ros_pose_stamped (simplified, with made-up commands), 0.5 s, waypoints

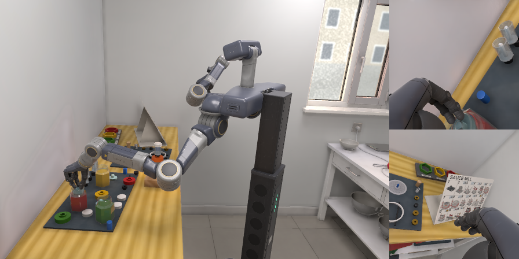R 416 -264 402, 0 0 -100, 100 0 0, 96, tips 15 -12 123, 21 106 124, 4 106 125, -13 107 122, -28 104 102. L 515 558 114, 5 1 -100, -99 -9 -5, 12, tips 14 -33 124, 23 -58 125, 6 -61 126, -10 -43 56, -22 -42 51. Base. Camera -458 1273 739, 49 -82 -30, -85 -52 6
right_pose: {position: {x: 0.4159, y: -0.2641, z: 0.4020}, orientation: {x: -0.707, y: -0.707, z: 0.001, w: 0.000}}
right_gripper: {position: 0.0960}
right_thumb: {thumb_x: 0.0149, thumb_y: -0.0120, thumb_z: 0.1231}
right_index: {index_x: 0.0211, index_y: 0.1056, index_z: 0.1242}
right_middle: {middle_x: 0.0039, middle_y: 0.1063, middle_z: 0.1253}
right_ring: {ring_x: -0.0126, ring_y: 0.1067, ring_z: 0.1216}
right_little: {little_x: -0.0281, little_y: 0.1044, little_z: 0.1022}
left_pose: {position: {x: 0.5151, y: 0.5578, z: 0.1144}, orientation: {x: -0.739, y: 0.674, z: -0.014, w: 0.020}}
left_gripper: {position: 0.0119}
left_thumb: {thumb_x: 0.0144, thumb_y: -0.0326, thumb_z: 0.1242}
left_index: {index_x: 0.0235, index_y: -0.0578, index_z: 0.1253}
left_middle: {middle_x: 0.0058, middle_y: -0.0610, middle_z: 0.1255}
left_ring: {ring_x: -0.0097, ring_y: -0.0428, ring_z: 0.0556}
left_little: {little_x: -0.0217, little_y: -0.0416, little_z: 0.0511}
base: {forward: 0.0000, left: 0.0000, turn_left: 0.000}

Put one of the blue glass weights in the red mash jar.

right_pose: {position: {x: 0.4161, y: -0.2640, z: 0.4020}, orientation: {x: -0.707, y: -0.707, z: 0.002, w: 0.000}}
left_pose: {position: {x: 0.5154, y: 0.5579, z: 0.1230}, orientation: {x: -0.739, y: 0.674, z: -0.010, w: 0.014}}
left_gripper: {position: 0.0137}
left_thumb: {thumb_x: 0.0146, thumb_y: -0.0317, thumb_z: 0.1243}
left_index: {index_x: 0.0235, index_y: -0.0609, index_z: 0.1253}
left_middle: {middle_x: 0.0058, middle_y: -0.0611, middle_z: 0.1255}
left_ring: {ring_x: -0.0097, ring_y: -0.0413, ring_z: 0.0596}
left_little: {little_x: -0.0217, little_y: -0.0401, little_z: 0.0536}
base: {forward: 0.0000, left: -0.0001, turn_left: 0.000}
